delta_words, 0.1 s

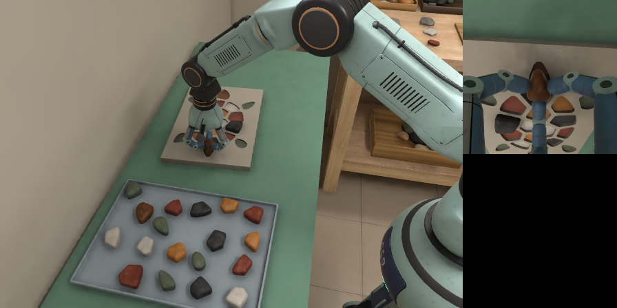R -76 724 798, -1 100 7, -81 -5 58, 22, tips 0 -21 132, 16 9 132, -16 8 132. Base. Camera 765, -1 69 72, 100 1 0

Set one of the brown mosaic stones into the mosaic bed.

R right 0 tipaway 0 close 15t500503498i495497497m505497497
